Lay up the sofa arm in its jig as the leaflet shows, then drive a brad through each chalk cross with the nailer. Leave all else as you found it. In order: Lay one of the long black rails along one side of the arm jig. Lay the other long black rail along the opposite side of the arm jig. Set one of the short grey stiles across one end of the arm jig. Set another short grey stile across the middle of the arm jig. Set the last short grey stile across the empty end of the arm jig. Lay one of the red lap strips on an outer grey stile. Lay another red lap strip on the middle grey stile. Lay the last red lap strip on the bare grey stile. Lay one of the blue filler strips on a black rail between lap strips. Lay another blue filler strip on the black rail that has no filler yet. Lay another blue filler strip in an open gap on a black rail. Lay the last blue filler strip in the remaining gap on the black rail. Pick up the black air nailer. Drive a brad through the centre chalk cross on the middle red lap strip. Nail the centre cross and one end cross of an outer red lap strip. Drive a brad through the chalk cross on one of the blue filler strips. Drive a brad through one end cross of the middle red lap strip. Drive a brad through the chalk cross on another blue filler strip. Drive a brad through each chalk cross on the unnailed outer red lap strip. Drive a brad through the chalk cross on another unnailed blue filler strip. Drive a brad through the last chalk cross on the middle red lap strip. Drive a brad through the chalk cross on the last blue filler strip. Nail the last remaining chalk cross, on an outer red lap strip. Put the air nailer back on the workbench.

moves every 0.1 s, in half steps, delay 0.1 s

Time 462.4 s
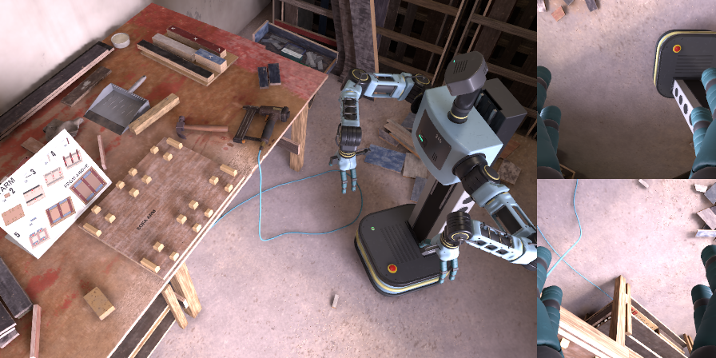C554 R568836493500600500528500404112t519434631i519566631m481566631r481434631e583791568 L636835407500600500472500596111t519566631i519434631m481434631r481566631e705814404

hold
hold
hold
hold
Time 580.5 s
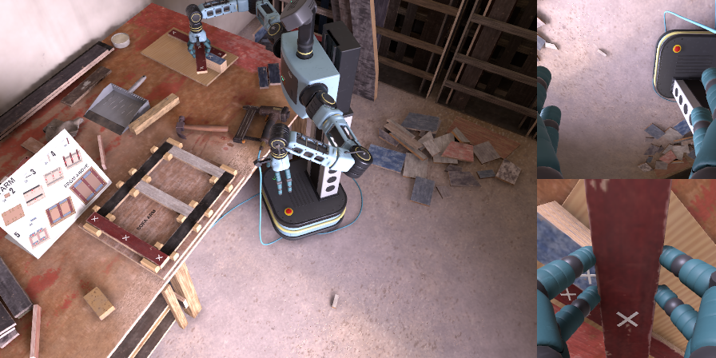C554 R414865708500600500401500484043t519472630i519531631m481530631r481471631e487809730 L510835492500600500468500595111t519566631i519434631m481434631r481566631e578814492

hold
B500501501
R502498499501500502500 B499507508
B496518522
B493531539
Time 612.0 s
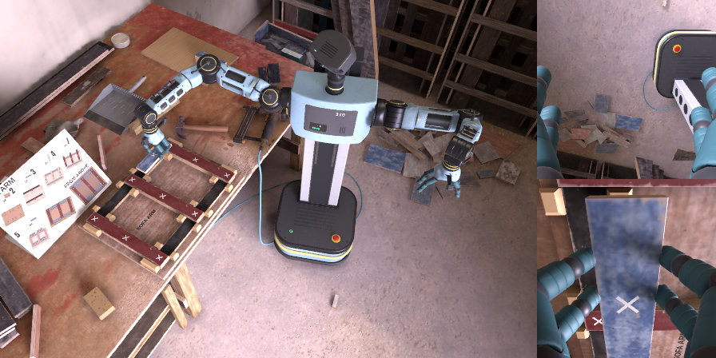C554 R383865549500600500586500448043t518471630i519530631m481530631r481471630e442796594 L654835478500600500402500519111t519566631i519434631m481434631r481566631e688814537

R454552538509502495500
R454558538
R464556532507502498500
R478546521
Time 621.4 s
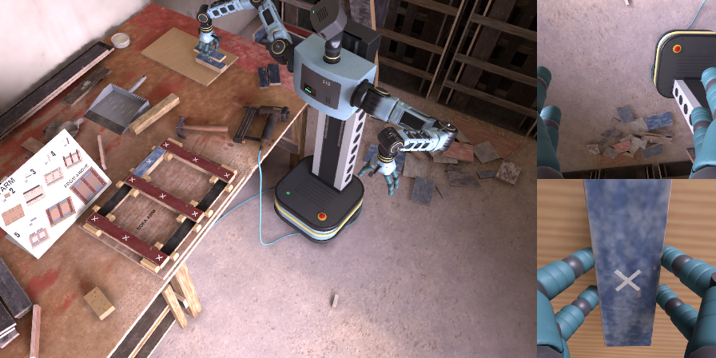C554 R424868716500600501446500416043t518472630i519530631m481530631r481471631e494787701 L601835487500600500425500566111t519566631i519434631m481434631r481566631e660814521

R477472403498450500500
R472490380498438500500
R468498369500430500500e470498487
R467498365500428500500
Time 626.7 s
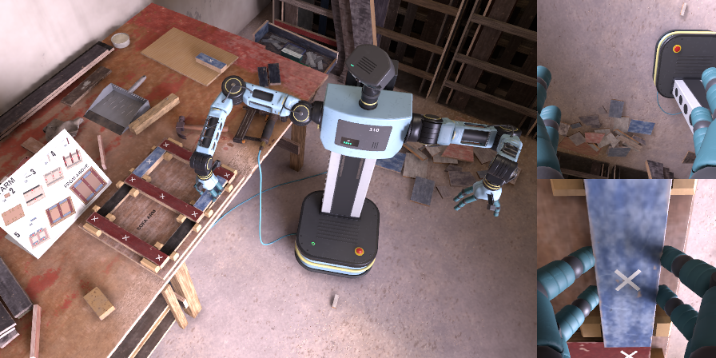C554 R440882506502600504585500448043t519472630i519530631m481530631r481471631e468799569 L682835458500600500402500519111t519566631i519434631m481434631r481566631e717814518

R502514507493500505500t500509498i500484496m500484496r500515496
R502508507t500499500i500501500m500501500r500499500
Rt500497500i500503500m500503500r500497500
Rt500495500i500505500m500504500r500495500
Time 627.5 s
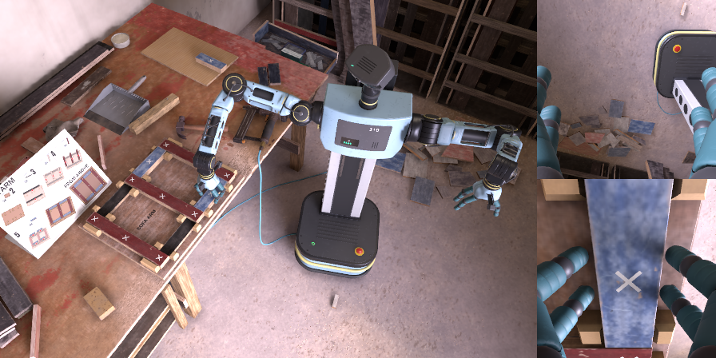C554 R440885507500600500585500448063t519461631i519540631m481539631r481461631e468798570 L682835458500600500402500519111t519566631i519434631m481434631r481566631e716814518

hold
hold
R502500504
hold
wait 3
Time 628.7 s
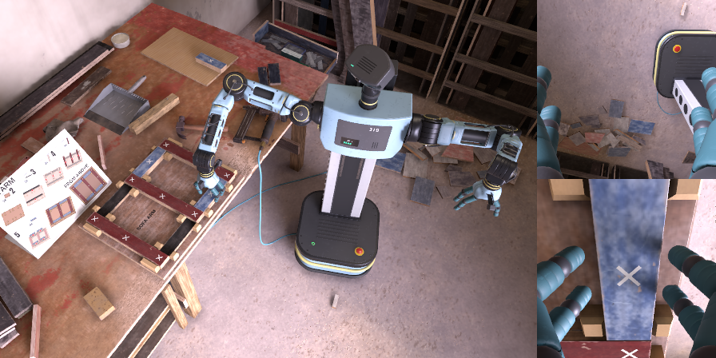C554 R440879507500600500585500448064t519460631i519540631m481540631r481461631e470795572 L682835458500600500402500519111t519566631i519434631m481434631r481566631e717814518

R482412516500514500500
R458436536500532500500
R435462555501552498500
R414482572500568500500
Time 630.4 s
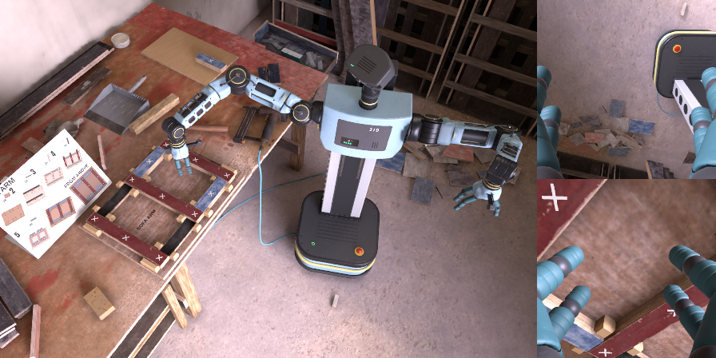C554 R412865530500600500527500404065t519459631i519541631m481540631r481460631e471793576 L682835458500600500402500519111t519566631i519434631m481434631r481566631e716814517

B497489474
B496484463
B495480454
B494477446
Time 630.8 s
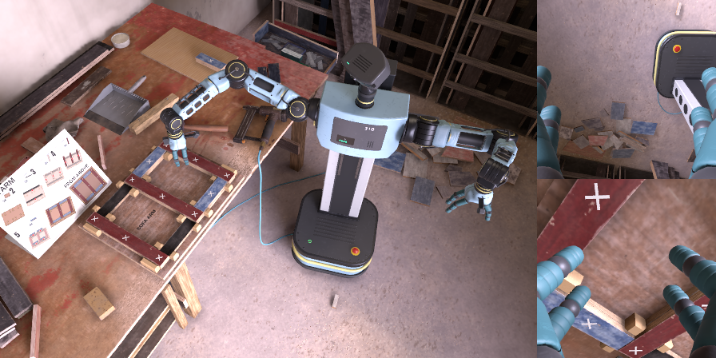C554 R406865549500600500518500402065t519459631i519541631m481540631r481460631e468793591 L669835453500600500404500528111t519566631i519434631m481434631r481566631e706814508

B493474438
B492471432
B491469427
B490468423
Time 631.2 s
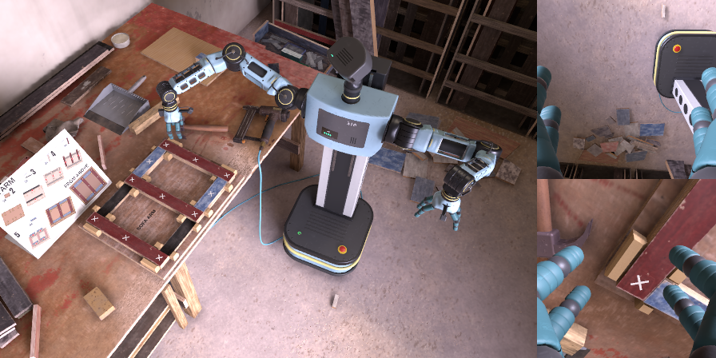C554 R398865590500600500499500400065t519459631i519541631m481540631r481460631e467793622 L637835447500600500411500546111t519566631i519434631m481434631r481566631e683814493

B489467421
B490466421
B490467422
B490468424
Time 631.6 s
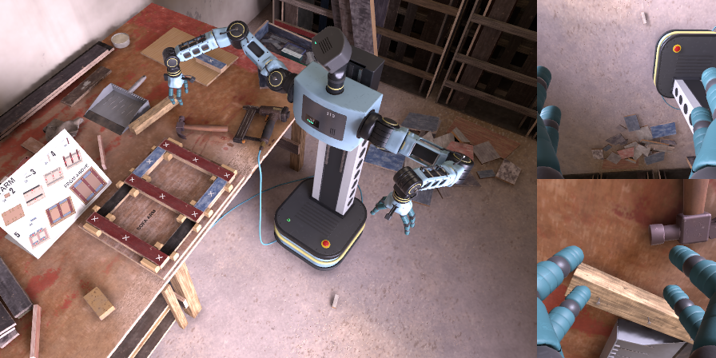C554 R399865644500600500475500403065t519459631i519541631m481540631r481460631e474793658 L597835448500600500425500566111t519566631i519434631m481434631r481566631e653814481

B491470428
B492472433
B493475440
B494478448
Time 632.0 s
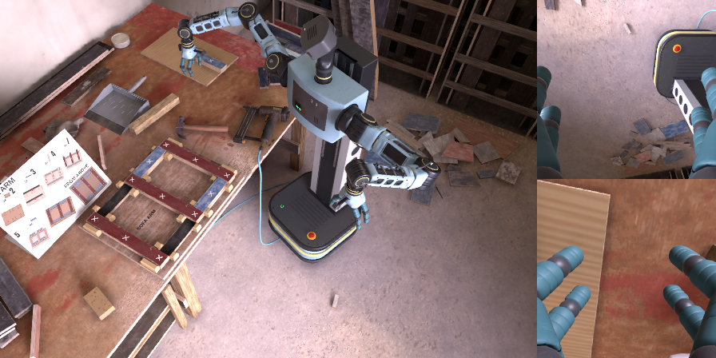C554 R410865690500600499455500411065t519459631i519541631m481540631r481460631e486793687 L563835456500600500440500580111t519566631i519434631m481434631r481566631e625814477

B495482457
B496486467
B498490477
B499495488
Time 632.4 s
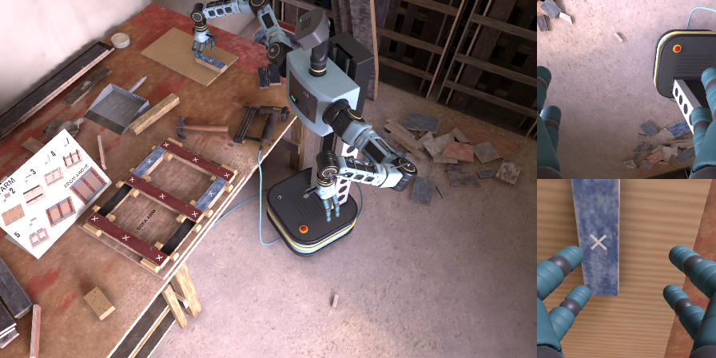C554 R421865715500600499445500417065t519459631i519541631m481540631r481460631e495793700 L545835464500600500450500587111t519566631i519434631m481434631r481566631e611814477

hold
hold
hold
hold
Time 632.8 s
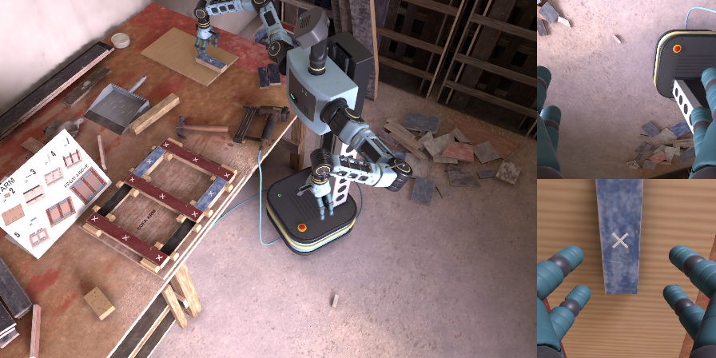C554 R423865717500600500444500417065t519459631i519541631m481540631r481460631e495793701 L543835465500600500451500587111t519566631i519434631m481434631r481566631e610814477

hold
hold
hold
hold
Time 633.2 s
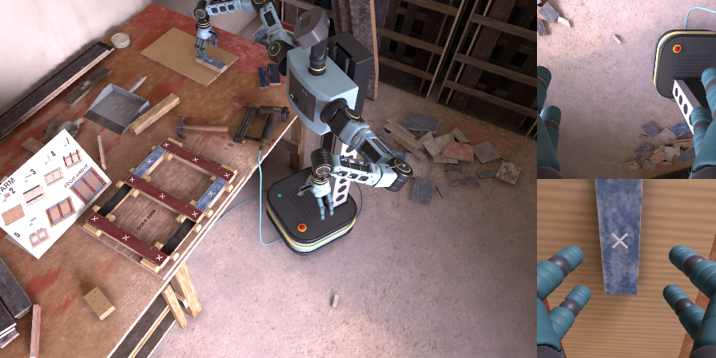C554 R422865717500600500444500417065t519459631i519541631m481540631r481460631e495793701 L543835465500600500451500587111t519566631i519434631m481434631r481566631e610814477

R504510501
R507524503
R511550506
R514572508500502500500
R514584508
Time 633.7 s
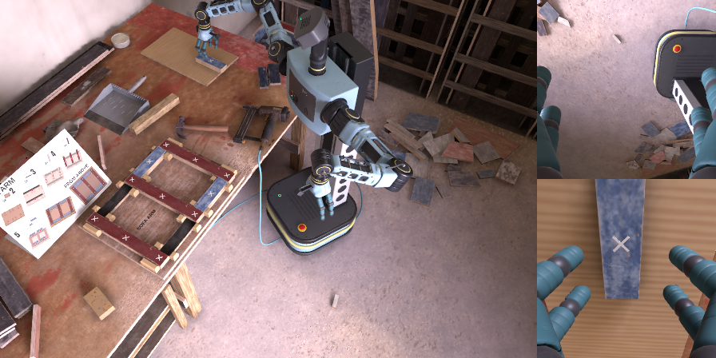C554 R423870717500600500444500417065t519459631i519541631m481540631r481460631e495794701 L543835465500600500451500587111t519566631i519434631m481434631r481566631e610814477

R509582504
R506568501
R504548501
R502528502
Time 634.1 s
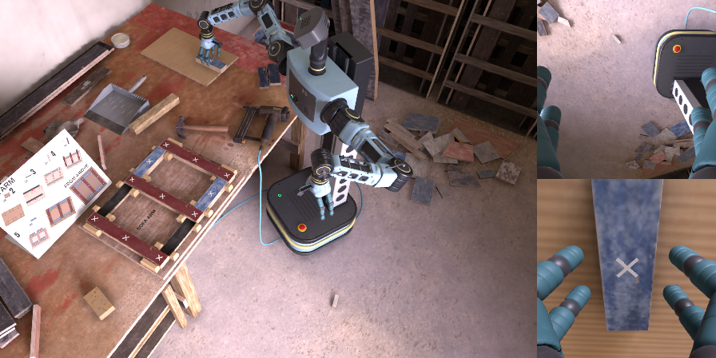C554 R425883718500600499443500418065t519459631i519541631m481540631r481460631e492798701 L543835465500600500451500587111t519566631i519434631m481434631r481566631e610814477

hold
hold
Rt500506500i500494500m500494500r500506500
Rt500512500i500488500m500488500r500512500
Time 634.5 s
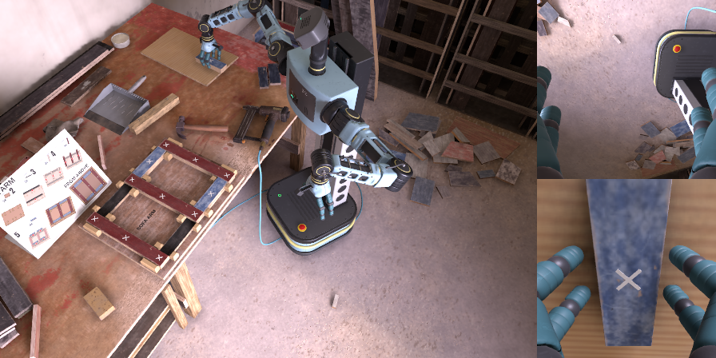C554 R425886718500600500443500418065t519459631i519540631m481540631r481460631e492798701 L543835465500600500451500587111t519566631i519434631m481434631r481566631e610814477

R502500498t500512500i500488500m500488500r500512500
Rt500511500i500489500m500489500r500511500
Rt500509498i500485497m500485497r500515497
Rt500523492i500465487m500465486r500535487
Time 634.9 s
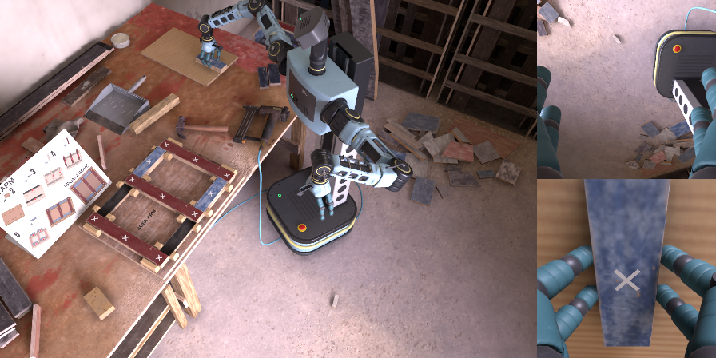C554 R425886718500600500443500418045t519470631i519531631m481531631r481470631e492798701 L543835465500600500451500587111t519566631i519434631m481434631r481566631e610814477

Rt500534484i500449471m500449471r500550471
Rt500535484i500449470m500449470r500550470
Rt500534485
Rr500549471
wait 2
R502486502
R502470502
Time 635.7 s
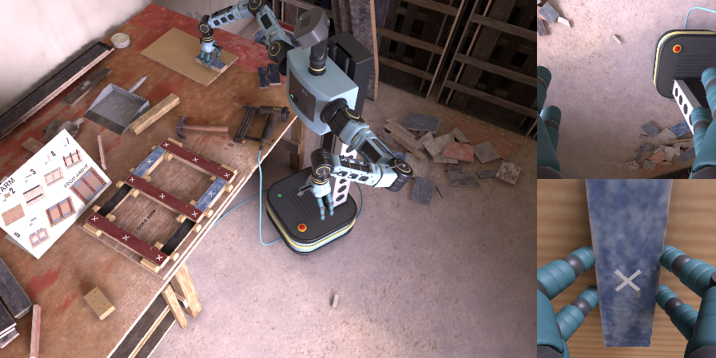C554 R425886718500600500443500418043t519472630i519531631m481530631r481471631e492798701 L543835465500600500451500587111t519566631i519434631m481434631r481566631e610814477

R502440500
R502416500
R502402498500498500500
R501406494500492500500
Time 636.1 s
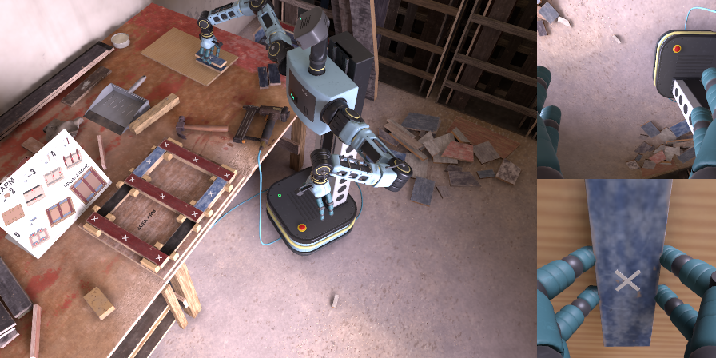C554 R425876718500600500443500418043t519472630i519531631m481530631r481471631e495794701 L543835465500600500451500587111t519566631i519434631m481434631r481566631e610814477

R500430488500478500500
R498456480500462500500
R498478468500444500500
R496490460500432500500
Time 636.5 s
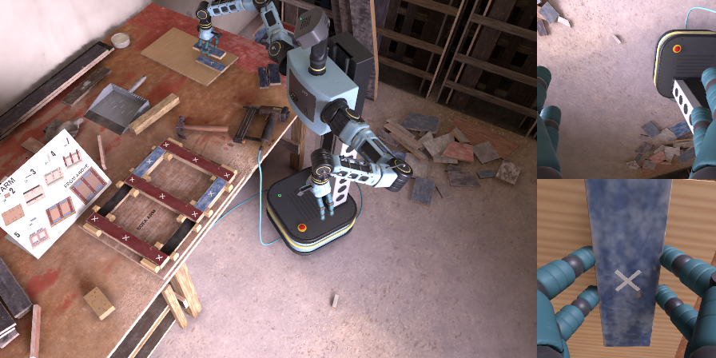C554 R424866716500600500455500411043t519472630i519531631m481530631r481471631e497792701 L543835465500600500451500587111t519566631i519434631m481434631r481566631e610814477

R496496456500424500500
R496498456500420500500
R495498454498420500500
R495498454498420500500
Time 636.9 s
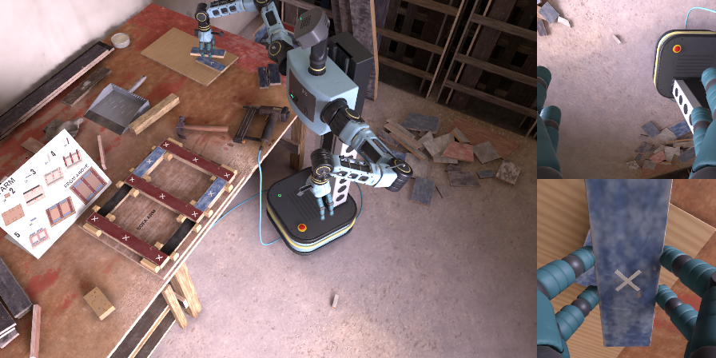C554 R423865709500600500496500400043t519472630i519531631m481530631r481471631e497793702 L543835465500600500451500587111t519566631i519434631m481434631r481566631e610814477

R496498456498424500500
R496498460500432500500
R498498470500446500500
R500500478500462500500
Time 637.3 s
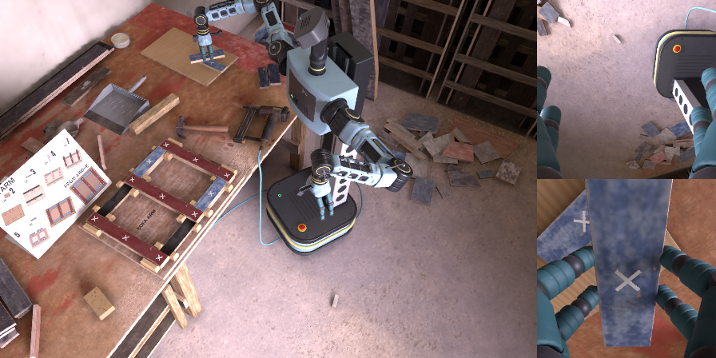C554 R422865702500600500537500407043t519472630i519531631m481530631r481471631e497793702 L543835465500600500451500587111t519566631i519434631m481434631r481566631e610814477

hold
hold
hold
hold
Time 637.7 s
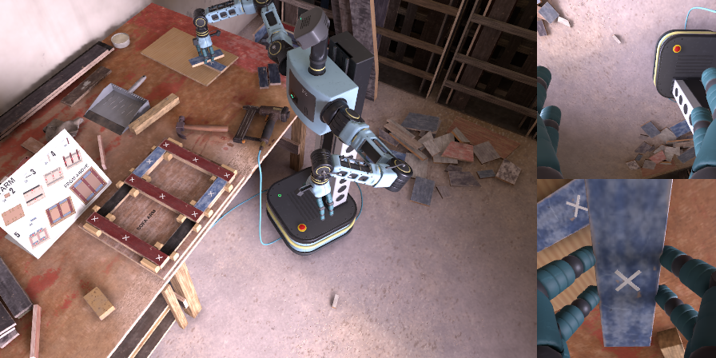C554 R422865700500600500549500413043t519472630i519531631m481530631r481471631e497794702 L543835465500600500451500587111t519566631i519434631m481434631r481566631e610814477

B500501501
B501508505
B502520514
B504534525
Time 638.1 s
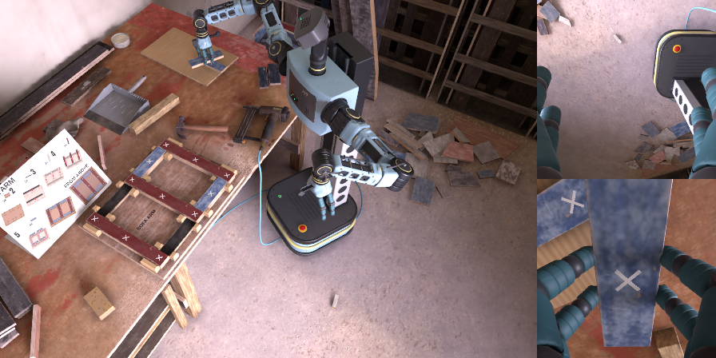C554 R421866695501600499550499413043t519472630i519531631m481530631r481471631e496794697 L546834463501600499450501586111t519566631i519434631m481434631r481566631e614814474

B505546533
B505555539
B505560542
R502498502 B506560543
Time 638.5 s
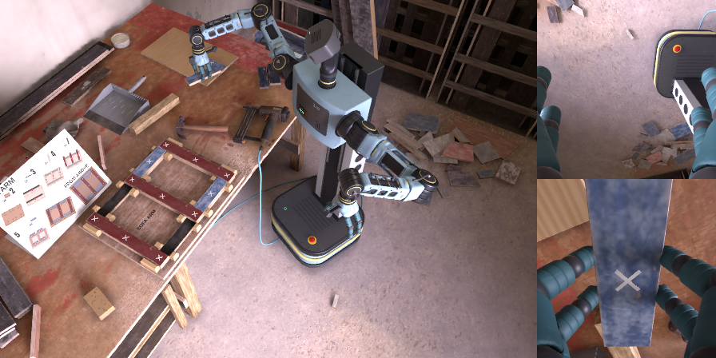C554 R421865657500600500560500420043t519472630i519531631m481530631r481471631e495794669 L571836439500600500440500580111t519566631i519434631m481434631r481566631e637814461

B505557541
B505550536
B504539528
B503526519
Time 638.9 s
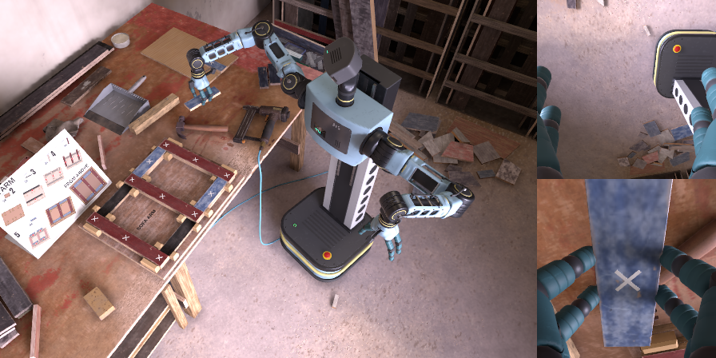C554 R425864621500600500568500427043t519472630i519531631m481530631r481471631e496794641 L598836421500600501432499573111t519566631i519434631m481434631r481566631e660814450

Rt499533486m500449469 B501512509
R495506510498498500500 B504502504
B511499504
B520499508
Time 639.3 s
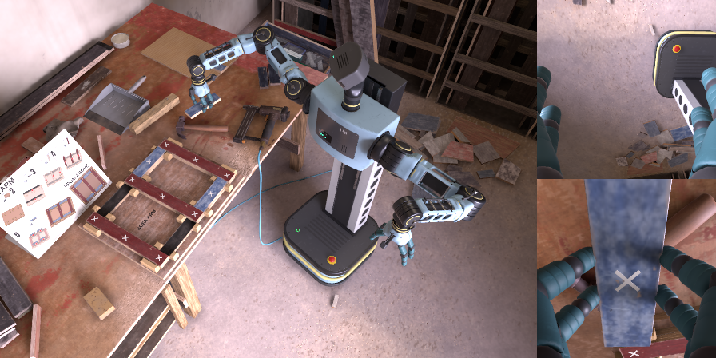C554 R423865616500600499570499428043t518472630i519530631m481530631r481471631e495794636 L601835420500600500430500572111t519566631i519434631m481434631r481566631e662814448

B529500512
B538501516
B546501519
B552501521
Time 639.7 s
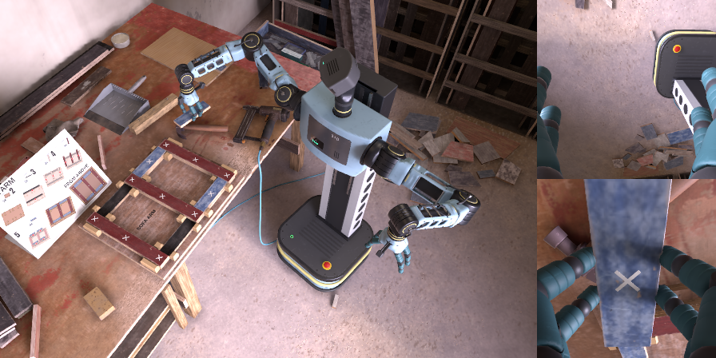C554 R410865597500600499573500432043t518472630i519530631m481530631r481471631e480794621 L596835409500600500427500568111t519566631i519434631m481434631r481566631e656814441

B556501523
B560501524
B562501526
B563501526
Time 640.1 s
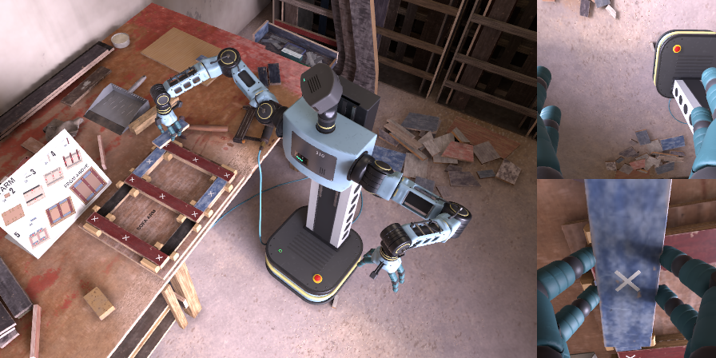C554 R388865565500600500578500437043t518472630i519530631m481530631r481471631e457794594 L588835392500600500422500563111t519566631i519434631m481434631r481566631e646814428

B563501526
B562501525
B559501524
B554501522
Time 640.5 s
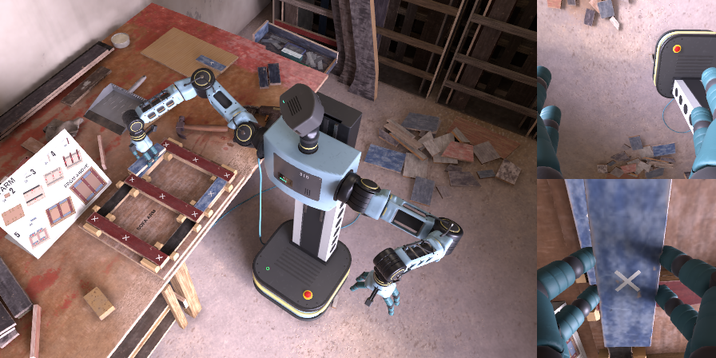C554 R369865531500600500583500444043t518472630i519530631m481530631r481471631e435794565 L581835373500600500418500557111t519566631i519434631m481434631r481566631e636814414

B548501520
B541500517
B533500514
B525500511
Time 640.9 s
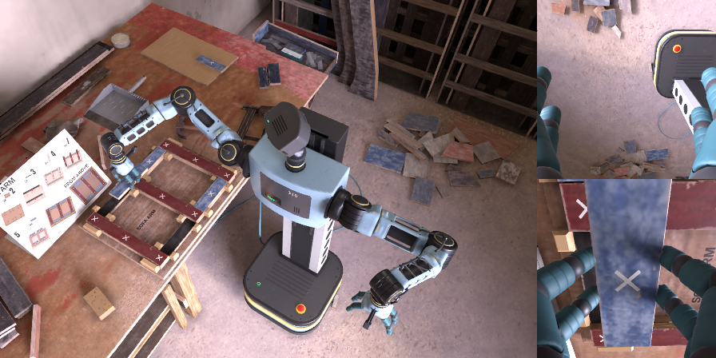C554 R357865506500600500585500448043t518472630i519530631m481530631r481471631e422794545 L577835360500600500415500552111t519566631i519434631m481434631r481566631e630814404

B516500507
hold
hold
hold
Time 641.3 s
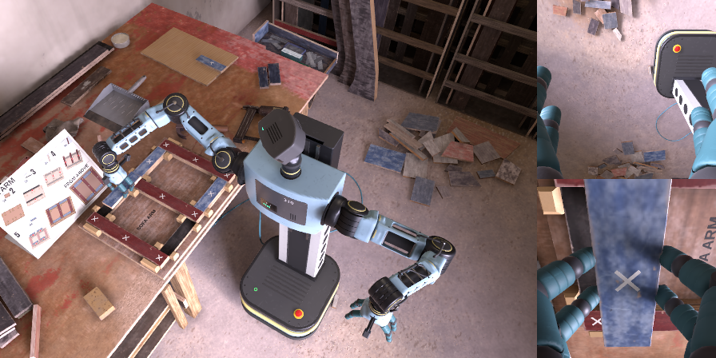C554 R355865501500600500586500449043t518472630i519530631m481530631r481471631e419794540 L577835357500600500414500551111t519566631i519434631m481434631r481566631e629814402

R502498501
hold
hold
hold
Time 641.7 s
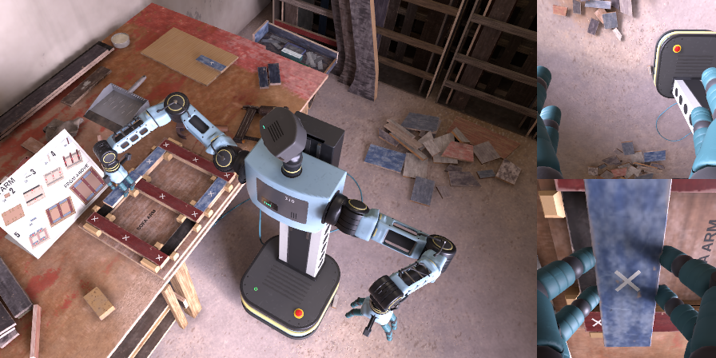C554 R355865501500600500586500449043t518472630i519530631m481530631r481471631e419794540 L577835357500600500414500551111t519566631i519434631m481434631r481566631e629814402

hold
R495504502
R486512504503500499500
R469526504505500498500
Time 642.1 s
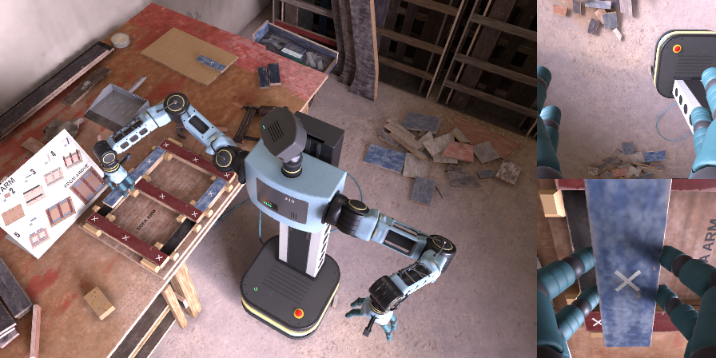C554 R354866501501600500586500449043t518472630i519530631m481530631r481471631e418794539 L577835358500600500414500551111t519566631i519434631m481434631r481566631e629814402

R454538505508502496500
R442548508508502496500
R440552507508502496500
R453548507508502496500
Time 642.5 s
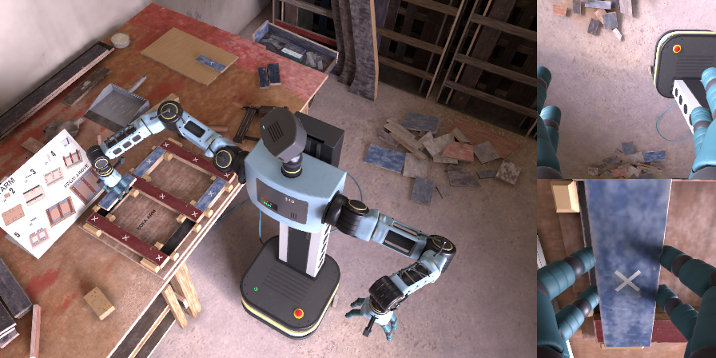C554 R345873502503600504586499449043t518472630i519530631m481530631r481471631e411801533 L577835357500600500414500551111t519566631i519434631m481434631r481566631e629814402

R471544505
R486534504
R495528502
R497518497
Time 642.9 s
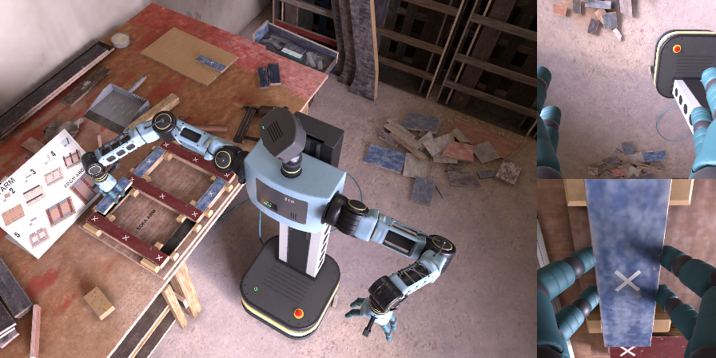C554 R341879503505600506585499448043t518472630i519530631m481530631r481471631e407806528 L577835357500600500414500551111t519566631i519434631m481434631r481566631e629814402

R494512492
R497510490497500503500
R499512496494500504500
R501514503492500506500
